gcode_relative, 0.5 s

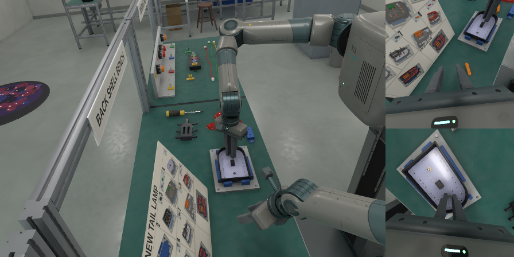R 541 -73 894, 1 0 -100, 70 -71 1, 16. L 549 289 973, 36 -47 -81, -79 -61 0, 40. Base. Camera 671 804 1705, 2 -80 -60, -99 5 -10

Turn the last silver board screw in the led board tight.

T1 G91 G1 X-0.2 Y0.2 Z0.2 A-0.3 B0.3 C59.8 S15.7
